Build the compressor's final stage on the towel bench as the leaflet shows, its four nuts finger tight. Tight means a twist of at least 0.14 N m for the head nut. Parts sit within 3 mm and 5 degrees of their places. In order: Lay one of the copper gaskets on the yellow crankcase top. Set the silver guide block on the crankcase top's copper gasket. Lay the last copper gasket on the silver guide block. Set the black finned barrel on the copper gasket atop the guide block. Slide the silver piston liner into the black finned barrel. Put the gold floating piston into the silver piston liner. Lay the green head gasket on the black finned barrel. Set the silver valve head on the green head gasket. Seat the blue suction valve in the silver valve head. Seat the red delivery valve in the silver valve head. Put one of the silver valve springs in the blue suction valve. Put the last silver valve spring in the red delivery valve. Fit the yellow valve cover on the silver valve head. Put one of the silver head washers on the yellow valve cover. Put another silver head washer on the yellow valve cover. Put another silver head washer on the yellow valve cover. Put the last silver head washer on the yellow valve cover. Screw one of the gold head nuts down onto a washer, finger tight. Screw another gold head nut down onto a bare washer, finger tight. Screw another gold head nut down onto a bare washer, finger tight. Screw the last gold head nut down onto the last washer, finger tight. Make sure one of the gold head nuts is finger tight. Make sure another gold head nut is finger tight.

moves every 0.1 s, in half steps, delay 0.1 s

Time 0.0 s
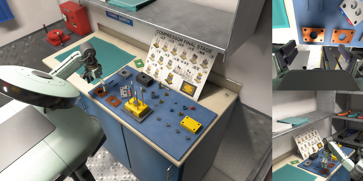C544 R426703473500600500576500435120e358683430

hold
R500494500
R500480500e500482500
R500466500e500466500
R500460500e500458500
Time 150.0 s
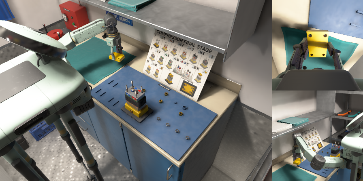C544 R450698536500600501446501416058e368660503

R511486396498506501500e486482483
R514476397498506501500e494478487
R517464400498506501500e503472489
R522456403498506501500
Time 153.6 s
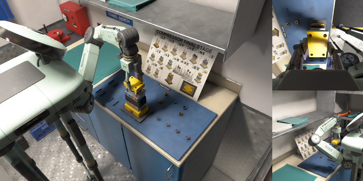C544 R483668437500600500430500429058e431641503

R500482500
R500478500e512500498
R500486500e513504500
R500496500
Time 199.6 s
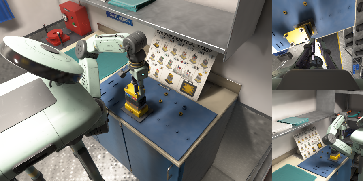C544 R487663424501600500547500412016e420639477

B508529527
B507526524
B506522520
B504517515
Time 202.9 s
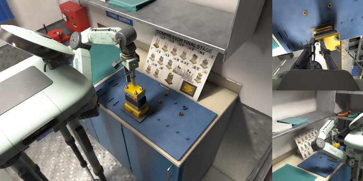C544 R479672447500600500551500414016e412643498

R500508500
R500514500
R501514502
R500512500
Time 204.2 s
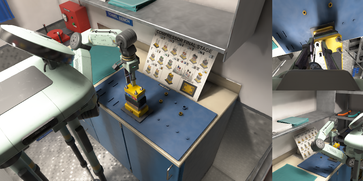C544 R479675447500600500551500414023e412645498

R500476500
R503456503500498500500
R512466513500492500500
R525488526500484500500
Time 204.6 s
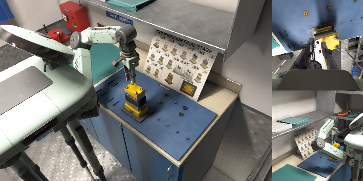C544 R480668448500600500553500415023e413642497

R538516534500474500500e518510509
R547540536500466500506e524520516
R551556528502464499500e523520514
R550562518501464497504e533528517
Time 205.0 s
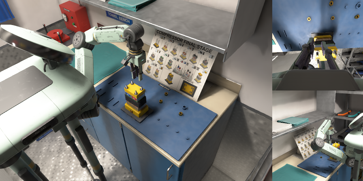C544 R490676455499600500571501430026e417645499

R551566509501462497500e534524515
R552566507499462498500e537522511
R555562508500464500500e537512505
R558556511501464497504e542516506
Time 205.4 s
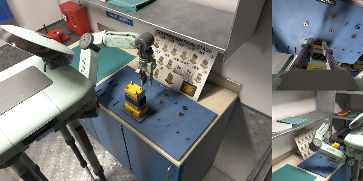C544 R502690457499600500588501453027e426649501

R564550516501462497500e549526508
R567544519499462498500e557538509
R568538523499464498500e554530504
R568534525501464497500
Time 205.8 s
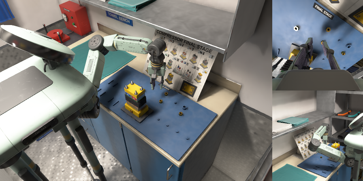C544 R516700462499600500598501479031e438656503

R559528521501470497500
R543522516501478497500
R524514509
hold
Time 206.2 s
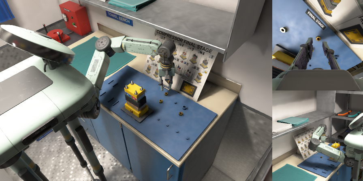C544 R525705465500600500600500496031e444657502

hold
R498498501500500500500
hold
R500500500
hold
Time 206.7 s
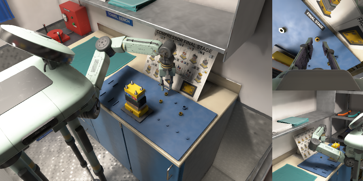C544 R525705465500600500600500496031e444657502

hold
hold
hold
R501500497
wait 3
R498516501500486500500
R497532499500474500500
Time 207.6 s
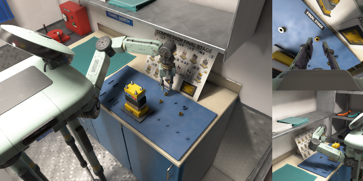C544 R526705465500600500600500497031e444657502

R497542499500476500500
R498544501500486500500e497510505
R500536500499494498500e497506503
R500528500
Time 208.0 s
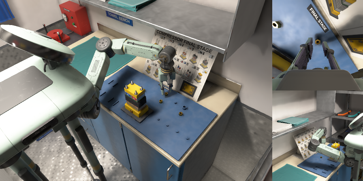C544 R525714465500600500599500512031e443659503

R500514500
R500504500
hold
R500500500500500500478
hold
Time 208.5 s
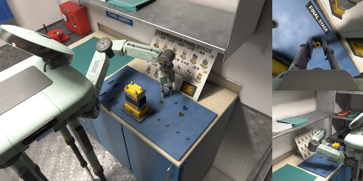C544 R525717465500600500599500512031e443660503

hold
hold
hold
hold
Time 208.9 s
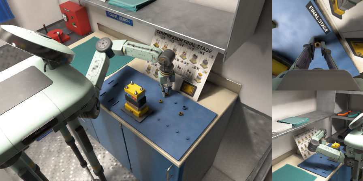C544 R525717465500600500599500512018e443660503

hold
hold
hold
hold
R496476495
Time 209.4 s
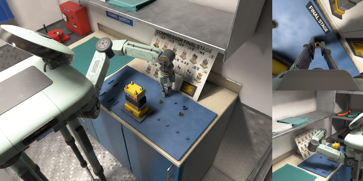C544 R525717465500600500599500512018e443660503

R490450487e501496497
R475434468e502500499
R461432449501502502500
R455430443501504502500
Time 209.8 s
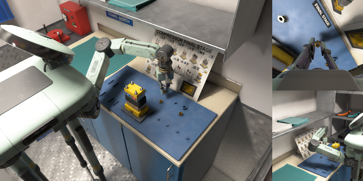C544 R520704458501600500599499512018e443658503

R454428441
R457424444499502503500
R461416449499504503500
R463412455498504501500e492454475
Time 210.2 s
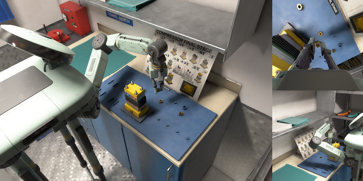C544 R511687446500600500600500509018e441649499

R462410458500504500500
R454414460501506502500
R446422462499506503500e500480485
R430444465499504503500e498500501
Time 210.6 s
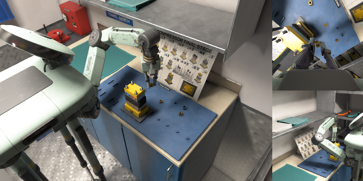C544 R501668437501600500600499505018e439641494

R419468469501504502500e485502507
R427488475501504502500e475500508
R444502482499504503500
R470506491
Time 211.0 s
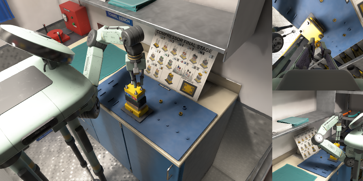C544 R485664431501600501600499502018e435641496

hold
hold
hold
hold
hold
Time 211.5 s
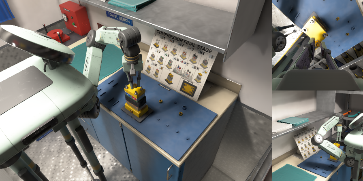C544 R484664431500600500600500502018e435642496

hold
R500508487
R499518477
R499520484
R501516496
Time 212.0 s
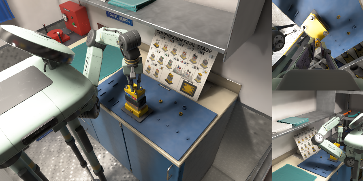C544 R484667428500600501600500502018e435641495

R501512502
R500512500
hold
R500502500
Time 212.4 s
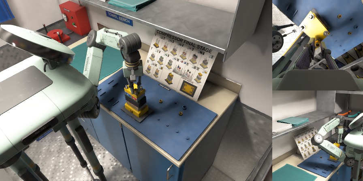C544 R484670428500600500600500502018e435642496

hold
hold
R500504500
R500508500
R500510500
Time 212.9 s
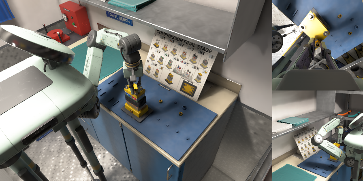C544 R484671428500600500600500502018e435642496

R500508500500508500500
R500504500500546500500
R500502500500588500500
R500502500500604500500e564554511
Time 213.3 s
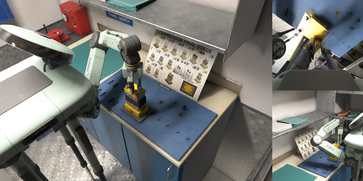C544 R484672428500600500595500468018e443649498

R500502500500608500500e537532505
R500502500500610500500e524522503
R500502500500612500500e517514501
R498502501500608500500e506506500
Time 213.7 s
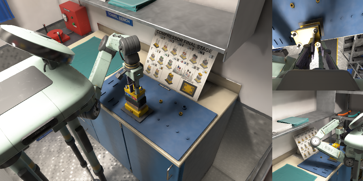C544 R484672428500600500540500408018e449654499

R498502501500610500500e501504502
R500502500501608502500e498500501
R500502500501612502500e498500501
R500502500500612500500e498500501
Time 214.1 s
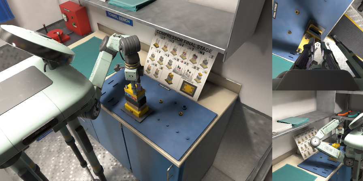C544 R484672428500600500460500408018e449655499

R500502500500610500500e498500501
R500502500500610500500e498500501
R500502500500610500500e498500501
R500502500500610500500e498500501
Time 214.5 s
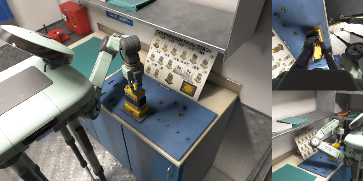C544 R484672429500600500405500469018e449655499

R500502500500610500500e500500500
R500502500500608500500e500500500
R500502500500608500500e500500500
R500502500500610500500e500500500
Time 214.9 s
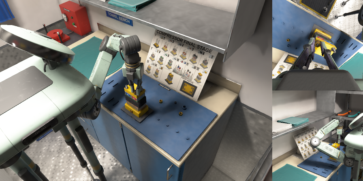C544 R484672429500600500413500550018e449655499

R500502500500608500500e500500500
R502502499500610500500e502500499
R502502499500610500500e502500499
R500502500500610500500e500500500
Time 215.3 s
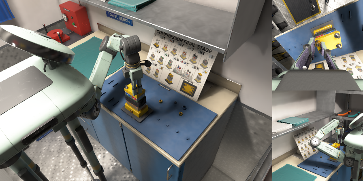C544 R484672428500600500479500598018e450655499

R500502500500610500500e500500500
R500502500500610500500e502502499
R500502500500600500500e502502499
R500502500500560500500e500500500
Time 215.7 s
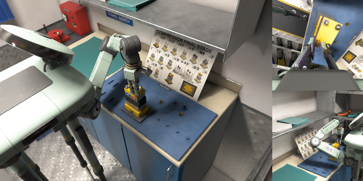C544 R484672428500600500556500583018e450655499

R500502500500524500515
R500502500500504500508
R502502499
hold
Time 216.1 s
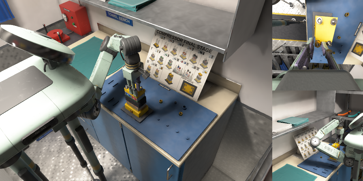C544 R485672428500600500564500577026e450655499

R500500500500492500500
R500500500500454500500e460468498
R500500500500414500500
R498498501500400500500e420436485
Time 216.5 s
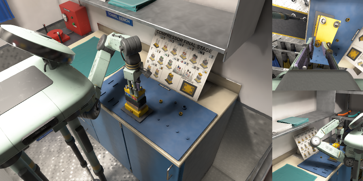C544 R485672428500600500535500594026e443649498

R498500501500396500500e439454486
R500500500500396500500e475482493
R503500501499394498500e501502502
R500500500499396498500e508508504
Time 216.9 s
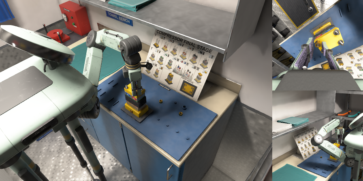C544 R485672428500600500456500590026e435643497

R498500501500396500500e503504501
R500500500500396500500e497498499
R500500500500396500500e497496499
R500500500500396500500e497496499
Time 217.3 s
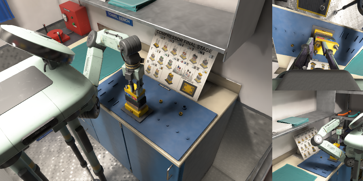C544 R484672428500600500405500532026e435643497

R500500500500394500500e495496497
R500500500500394500500e507506502
R500500500500396500500e509508503
R500500500500394500500e503502501
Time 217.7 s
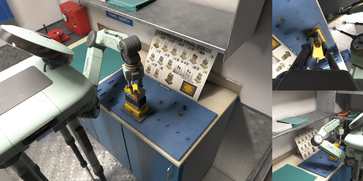C544 R484672428500600500411500454026e435643497

R500500500500394500500e496498499
R500500500500394500500e496496499
R500500500500396500500e496496499
R500500500500394500500e503504503
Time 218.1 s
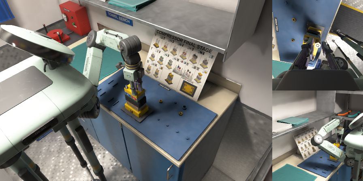C544 R484672428500600500471500404026e434643496

R500500500500394500500e505506503
R500500500500396500500e499502503
R500500500500394500500e494498500
R500500500500396500500e494496500
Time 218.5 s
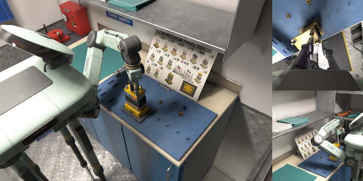C544 R484672428500600500549500413026e435643496

R500500500500392500500e496496499
R500500500500394500500e503504503
R500500500500402500500e503506503
R500500500500438500500
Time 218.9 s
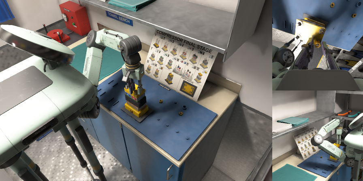C544 R484672428500600500597500474026e435643496

hold
hold
hold
R500500500500500500483
hold
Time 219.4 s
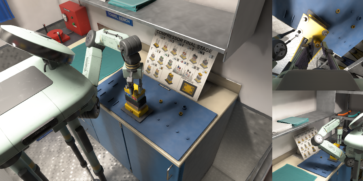C544 R484672428500600500598500482026e434642496

hold
hold
hold
hold
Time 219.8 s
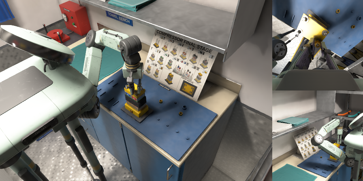C544 R484672428500600500598500482018e434642496

hold
hold
R500500500500544500500
R500500500500590500500e576562520
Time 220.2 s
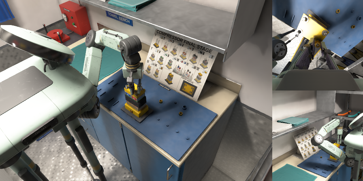C544 R484672428500600500595500469018e437644497

R500500500500604500500e581566517
R500500500500604500500e553544509
R500500500500606500500e530524503
R500500500500606500500e513510500
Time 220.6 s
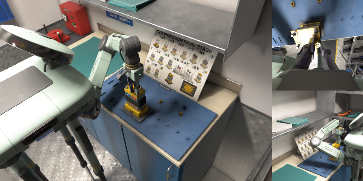C544 R484672428500600500544500410018e449655499

R500500500500604500500e502502499
R500500500500604500500e500500500
R500500500500606500500e500500500
R500500500501606502500e500500500
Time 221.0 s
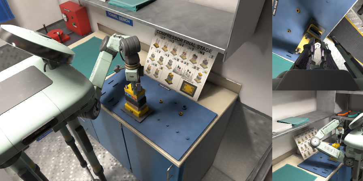C544 R484672428501600500466500406018e450655499

R500500500501606502500e500500500
R500500500500608500500e500500500
R500500500500604500500e498500501
R500500500500606500500e498500501
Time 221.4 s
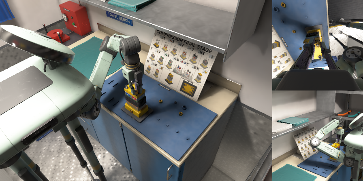C544 R484672428500600500409500459018e450655499

R500500500500606500500e500500500
R500500500500606500500e500498500
R500500500500604500500e500500500
R500500500500606500500e500500500
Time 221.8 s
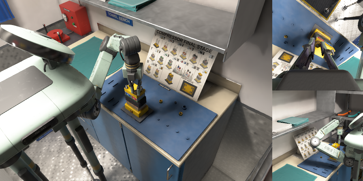C544 R484672428500600500407500537018e450655499

R500500500500606500500e499498498
R500500500500606500500e499498498
R500500500500606500500e500500500
R500500500500606500500e500500500
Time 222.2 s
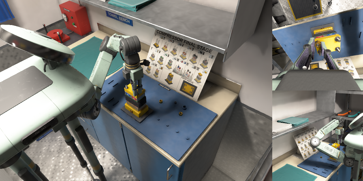C544 R484672428500600500463500593018e450655499

R500500500500604500500e500500500
R500500500500606500500e499498498
R500500500500606500500e500500500
R500500500500596500500e500500500
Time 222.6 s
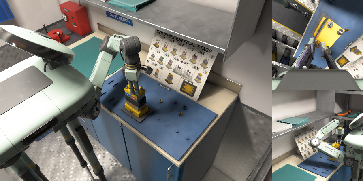C544 R484672428500600500540500592018e450655499

R500500500500562500500e500500500
R500500500500520500514
R500500500500504500508
hold
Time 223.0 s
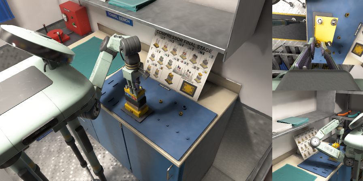C544 R484672428500600500564500577022e450655499

hold
R500500500500492500500
R500500500500454500500e461468497
R500500500500416500500e429442493
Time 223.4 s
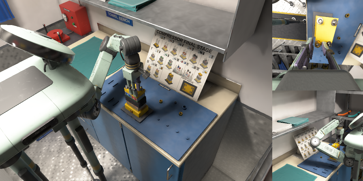C544 R484672428500600500552500585026e446653499

R498500501500398500500
R500500500500394500500e443456486
R500500500500394500500e472478492
R500500500500396500500e491494499
